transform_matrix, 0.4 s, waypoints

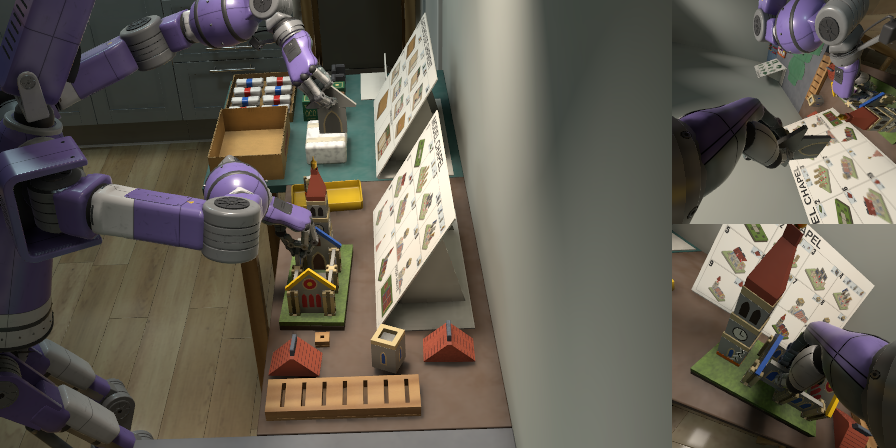R 484 -205 101, 6 -2 -100, 84 -55 6, 1, tips 15 37 124, 22 53 126, 6 53 125, -9 34 66. L 612 -144 381, 54 -34 -77, 54 84 1, 1, tips 16 -38 124, 23 -54 125, 9 -54 125, -9 -34 65. Base. Camera -103 -1550 1166, 37 74 -57, 87 -49 -7
right matrix: 0.545 0.836 0.061 0.484 0.838 -0.545 -0.021 -0.205 0.016 0.063 -0.998 0.101; gripper: 0.001; thumb: 0.015 0.037 0.124; index: 0.022 0.053 0.126; middle: 0.006 0.053 0.125; ring: -0.009 0.034 0.066
left matrix: -0.643 0.543 0.540 0.612 0.420 0.839 -0.345 -0.144 -0.640 0.005 -0.768 0.381; gripper: 0.001; thumb: 0.016 -0.038 0.124; index: 0.023 -0.054 0.125; middle: 0.009 -0.054 0.125; ring: -0.009 -0.034 0.065
base: 0.000 0.000 0.000

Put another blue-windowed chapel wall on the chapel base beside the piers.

right matrix: 0.538 0.840 0.070 0.484 0.843 -0.538 -0.022 -0.205 0.019 0.071 -0.997 0.074; gripper: 0.000; thumb: 0.018 0.063 0.112; index: 0.020 0.039 0.119; middle: 0.005 0.041 0.118
left gripper: 0.000; thumb: 0.019 -0.065 0.111; index: 0.021 -0.041 0.119; middle: 0.006 -0.041 0.118
